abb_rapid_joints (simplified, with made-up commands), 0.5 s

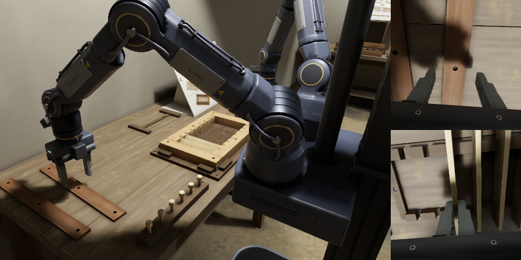R joints 8 22 -36 123 -5 25 -37, 296 -404 874, 0 0 -100, 0 -100 0, 6. L joints 23 44 0 80 -24 50 -11, 519 402 866, 0 0 -100, -6 -100 0, 60. Torso joints 541. Base. Camera -97 773 1338, 48 -76 -44, -84 -55 2
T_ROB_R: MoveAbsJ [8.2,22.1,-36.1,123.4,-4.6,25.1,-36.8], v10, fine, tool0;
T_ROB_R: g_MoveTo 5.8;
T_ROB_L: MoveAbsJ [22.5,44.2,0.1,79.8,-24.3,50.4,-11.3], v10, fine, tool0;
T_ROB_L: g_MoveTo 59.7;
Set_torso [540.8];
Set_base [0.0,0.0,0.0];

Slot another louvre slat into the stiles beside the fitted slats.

T_ROB_R: MoveAbsJ [-1.6,14.1,-35.0,126.4,-3.0,35.9,-30.2], v200, fine, tool0;
T_ROB_R: g_MoveTo 0.0;
T_ROB_L: MoveAbsJ [22.5,44.3,0.1,79.7,-24.3,50.4,-11.3], v10, fine, tool0;
Set_base [0.0,0.1,0.0];
